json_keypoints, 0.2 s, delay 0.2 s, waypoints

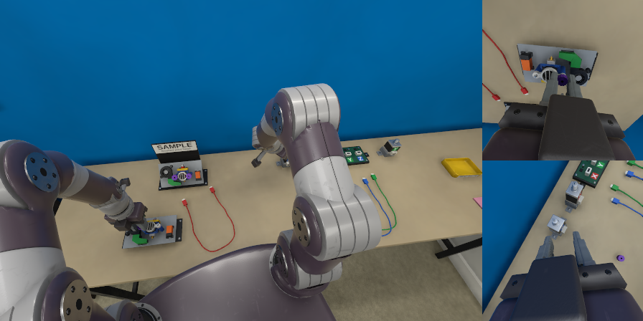R 429 -374 158, 22 -59 -78, -92 -39 4, 41. L 366 191 94, 0 0 -100, 34 94 0, 21. Base. Camera 12 -28 770, 57 -22 -79, -37 -93 0
{"right": {"points": [402.9, -303.2, 251.6, 457.2, -362.4, 157.4, 401.2, -386.0, 159.5]}, "left": {"points": [366.3, 191.7, 213.7, 372.8, 210.6, 93.7, 358.9, 172.0, 93.8]}, "base": [0.0, 0.0, 0.000]}

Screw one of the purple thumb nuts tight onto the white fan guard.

{"right": {"points": [403.0, -303.5, 251.4, 456.9, -362.8, 157.2, 401.8, -386.1, 159.3]}, "left": {"points": [367.5, 191.8, 212.9, 385.5, 197.7, 92.9, 348.4, 185.0, 93.0]}, "base": [0.1, 0.2, -0.001]}
